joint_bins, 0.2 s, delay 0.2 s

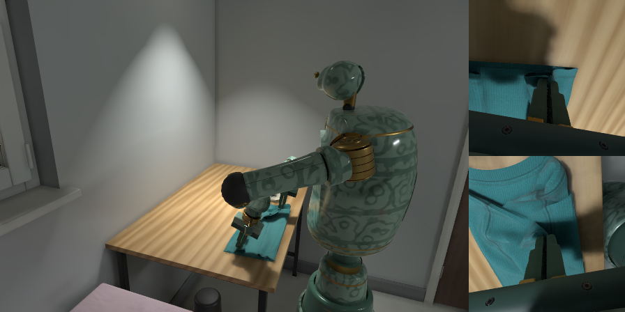R joints -16 15 -4 137 142 132 61, 274 -258 57, 17 -2 -99, -98 8 -17, 3. L joints 82 21 -121 109 64 -76 34, 395 77 35, 31 -3 -95, 95 -9 31, 3. Torso joints 367. Base. Camera 165 1044 704, 25 -92 -30, -96 -26 2

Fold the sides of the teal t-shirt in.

125 127 128 125 132 119 132 11 127 128 128 129 127 127 129 13 128 128 128 128
